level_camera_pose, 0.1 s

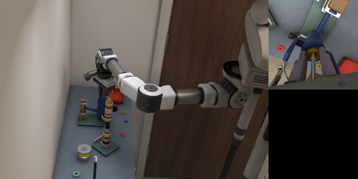R -40 1042 1434, 0 100 0, -66 0 76, 24. Camera 1189, 6 56 82, 99 -10 0
R490761609500600500434500576024

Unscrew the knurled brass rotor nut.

R490761609500600500408500538000
